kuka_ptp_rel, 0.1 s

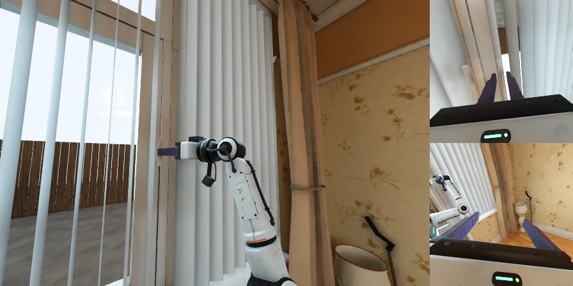R joints -8 47 69 127 -56 85 0, 328 -329 1140, 66 74 -15, 66 -66 -36, 128. L joints 80 -1 23 103 -112 -68 6, 255 595 1350, -41 91 0, -91 -41 0, 29. Torso joints 283. Camera 118 73 1334, 55 83 9, 83 -55 0

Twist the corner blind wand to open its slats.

L: PTP_REL {A1 0.28, A2 -2.47, A3 0.03, A4 3.09, A5 2.92, A6 1.45, A7 -4.03}
